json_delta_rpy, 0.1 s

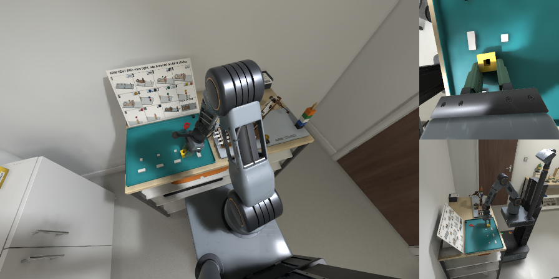R 403 137 27, -4 53 -85, 100 8 1, 29. Base. Camera 8 145 682, 54 -17 -82, -30 -95 0

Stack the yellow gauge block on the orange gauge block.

{"arm": {"position": {"x": 0.3, "y": -2.2, "z": 11.0}, "grip": 0.00}}
